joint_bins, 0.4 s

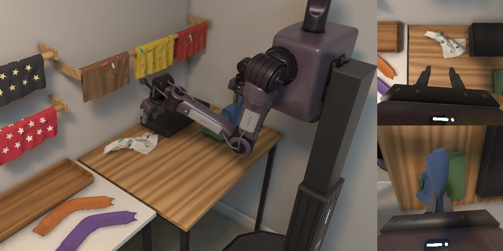R joints -5 -3 -3 114 -12 -102 -85, 435 -179 969, 11 2 -99, 98 14 11, 12. L joints 9 -7 19 111 -19 -94 -2, 536 297 1046, 42 0 -91, 0 -100 0, 46. Torso joints 880. Base. Camera -426 1103 1822, 57 -62 -54, -72 -69 3

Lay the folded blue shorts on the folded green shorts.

153 129 127 88 129 133 130 17 128 128 128 128 128 128 128 107 128 128 128 128
